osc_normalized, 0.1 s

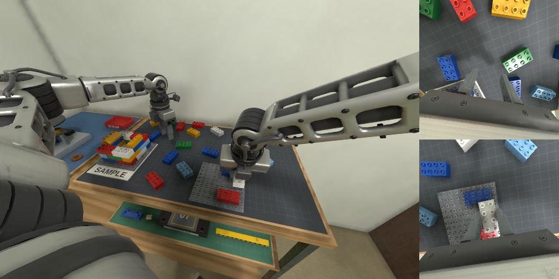R 392 124 72, 28 11 -95, 39 -92 0, 30. L 429 471 70, 0 0 -100, -22 -98 0, 48. Base. Camera 113 49 406, 67 44 -59, 55 -84 0

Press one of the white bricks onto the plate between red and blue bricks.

[-0.003, 0.007, -0.001, -0.003, 0.006, -0.011, 1.00, 0.002, 0.157, 0.001, 0.002, 0.005, 0.136, 0.12, 0.000, 0.000, 0.000]
